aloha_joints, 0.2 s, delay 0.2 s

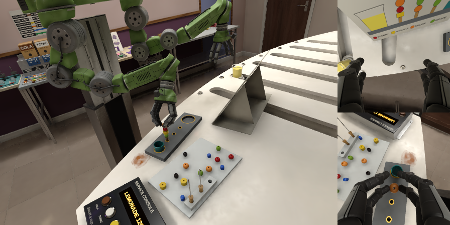R joints -36 -30 84 51 79 157 -54, 414 -109 125, 10 -54 -84, -98 -19 0, 16, tips 18 -16 147, 18 16 146, -18 18 147, -18 -17 147. L joints 34 -5 96 27 74 -164 114, 448 443 241, 0 0 -100, -28 -96 0, 126, tips 18 74 147, 18 -74 147, -18 -74 147, -18 74 147. Torso joints 822. Base. Camera 881 -604 595, -55 65 -52, 80 58 -14
[0.588, -0.085, 1.683, 0.465, 1.295, -2.860, 1.994, 1.00, 0.018, 0.074, 0.147, 0.018, -0.074, 0.147, -0.018, -0.074, 0.147, -0.018, 0.074, 0.147, -0.627, -0.522, 1.464, 0.889, 1.383, 2.732, -0.951, 0.13, 0.018, -0.016, 0.147, 0.018, 0.016, 0.146, -0.018, 0.018, 0.147, -0.018, -0.017, 0.147, 0.822, 0.000, 0.000, 0.000]

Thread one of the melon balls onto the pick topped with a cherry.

[0.588, -0.085, 1.683, 0.465, 1.295, -2.860, 1.994, 1.00, 0.018, 0.074, 0.147, 0.018, -0.074, 0.147, -0.018, -0.074, 0.147, -0.018, 0.074, 0.147, -0.628, -0.521, 1.457, 0.897, 1.388, 2.728, -0.946, 0.17, 0.018, -0.020, 0.146, 0.018, 0.020, 0.146, -0.018, 0.012, 0.144, -0.018, -0.012, 0.144, 0.822, 0.000, 0.000, 0.000]
